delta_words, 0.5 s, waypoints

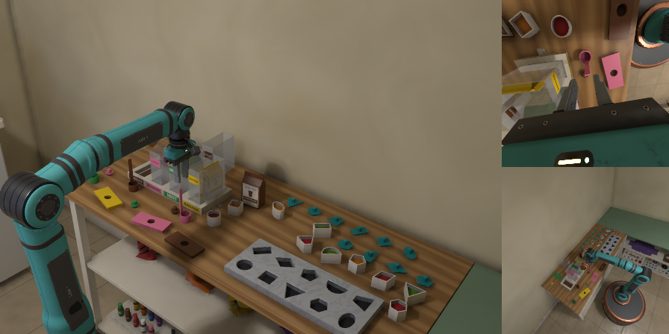R -217 927 1539, 0 100 0, -55 0 -84, 30. Base. Camera 1103, 1 50 87, 100 -2 0

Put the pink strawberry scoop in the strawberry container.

R left 4 down 49 near 2 ccw 2 B500500500
